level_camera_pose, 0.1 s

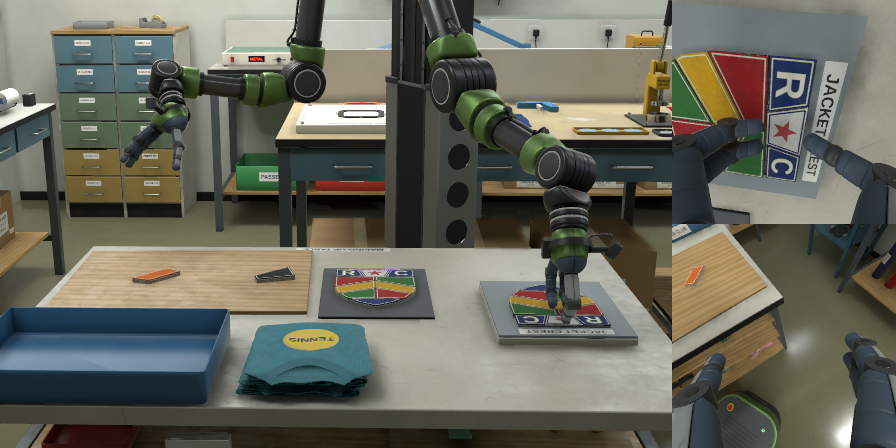R -425 438 2068, -32 76 -57, -86 2 51, 126, tips 0 -75 146, 12 74 147, -12 74 147. L 367 554 1402, 0 100 8, -4 8 -100, 39, tips 0 28 130, 12 -28 131, -12 -28 131. Base. Camera 1435, 0 27 96, 100 0 0
R394609767468576443414502551126t500500500i500500500m500500500 L592639600500600508496508400039t500500500i500500500m500500500 B500500500

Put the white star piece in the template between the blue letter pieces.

R394609767468576443414503551126 L591630602503600498496498400039
